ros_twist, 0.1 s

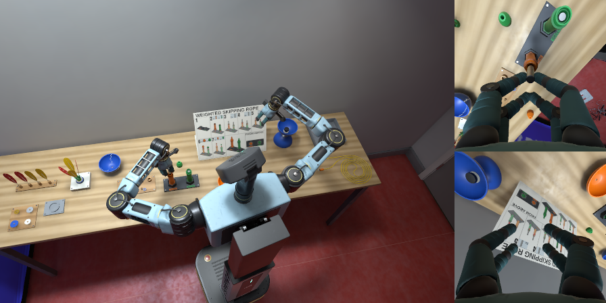R 492 -345 322, 24 10 -97, -39 92 0, 42, tips 19 -29 131, 19 29 131, -19 29 131, -19 -29 131. L 461 219 184, 1 1 -100, -95 -31 -1, 7, tips 19 11 130, 19 -11 131, -19 -6 130, -19 4 130. Base. Camera -336 275 1541, 49 -25 -84, -39 -92 4

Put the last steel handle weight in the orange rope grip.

right_twist: {linear: {x: 0.000, y: 0.000, z: 0.000}, angular: {x: 0.00, y: 0.00, z: 0.00}}
right_gripper: {position: 0.042}
right_thumb: {thumb_x: 0.000, thumb_y: 0.000, thumb_z: 0.000}
right_index: {index_x: 0.000, index_y: 0.000, index_z: 0.000}
right_middle: {middle_x: 0.000, middle_y: 0.000, middle_z: 0.000}
right_ring: {ring_x: 0.000, ring_y: 0.000, ring_z: 0.000}
left_twist: {linear: {x: 0.000, y: -0.008, z: -0.028}, angular: {x: 0.05, y: -0.04, z: 0.00}}
left_gripper: {position: 0.000}
left_thumb: {thumb_x: 0.000, thumb_y: 0.000, thumb_z: 0.000}
left_index: {index_x: 0.000, index_y: 0.000, index_z: 0.000}
left_middle: {middle_x: 0.000, middle_y: 0.000, middle_z: 0.000}
left_ring: {ring_x: 0.000, ring_y: 0.000, ring_z: 0.000}
cmd_vel: {linear: {x: 0.000, y: 0.000}, angular: {z: 0.00}}
